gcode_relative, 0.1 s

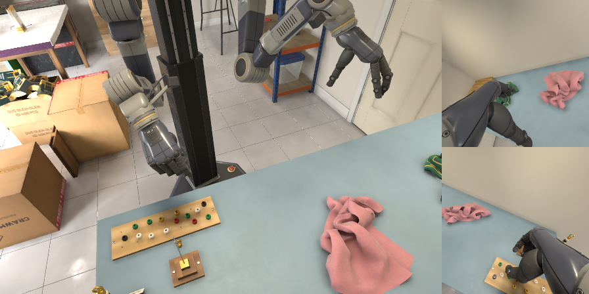R 428 -240 1009, 10 33 -94, 98 -20 4, 19, tips 15 21 125, 15 68 126, 6 43 74, -10 40 67, -21 39 60. L 536 200 1121, 8 -4 -100, -94 -34 -6, 96, tips 15 12 123, 21 -106 124, 4 -106 125, -13 -107 122, -28 -104 102. Base. Camera 863 -360 1485, -64 33 -69, 52 85 -8

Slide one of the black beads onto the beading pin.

T1 G91 G1 X-4.0 Y0.4 Z-13.9 A2.0 B0.0 C-0.5 S3.9
T1 M100 (thumb) 1.1 16.7 -3.0
T1 M100 (index) 2.0 -14.9 -3.9
T1 M100 (middle) 0.1 -0.4 -2.3
T1 M100 (ring) 0.1 0.9 -2.0
T1 M100 (little) -0.7 1.2 -2.5
